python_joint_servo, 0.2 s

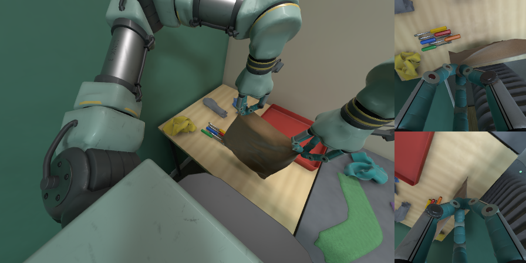R joints 115 26 -97 116 -105 97 62, 428 -60 273, 13 4 -99, -99 6 -13, 0, tips 0 -1 147, 3 9 147, -13 6 144. L joints 123 35 -104 115 -102 98 -30, 445 139 297, 14 0 -99, 23 -97 4, 0, tips 0 6 148, 8 -6 149, -6 -3 148. Torso joints 362. Base. Camera 85 50 591, 49 41 -77, 64 -77 0
right.servo_j([2.011, 0.447, -1.700, 2.023, -1.837, 1.695, 1.085])
right.gripper.move(0.000)
right.move_thumb(0.000, -0.001, 0.147)
right.move_index(0.003, 0.009, 0.147)
right.move_middle(-0.013, 0.006, 0.144)
left.servo_j([2.138, 0.610, -1.818, 2.014, -1.783, 1.714, -0.518])
left.gripper.move(0.000)
left.move_thumb(0.000, 0.006, 0.148)
left.move_index(0.008, -0.006, 0.149)
left.move_middle(-0.006, -0.003, 0.148)
torso.move(0.362)
base.move(0.000, 0.000, 0.000)

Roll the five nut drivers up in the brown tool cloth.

right.servo_j([2.018, 0.492, -1.680, 2.112, -1.788, 1.734, 1.154])
right.gripper.move(0.002)
right.move_thumb(0.000, 0.010, 0.141)
right.move_index(-0.009, -0.005, 0.138)
right.move_middle(-0.006, 0.003, 0.140)
left.servo_j([2.134, 0.574, -1.775, 2.066, -1.722, 1.736, -0.460])
left.gripper.move(0.004)
left.move_thumb(0.000, -0.008, 0.141)
left.move_index(-0.010, 0.006, 0.138)
left.move_middle(0.009, 0.005, 0.138)
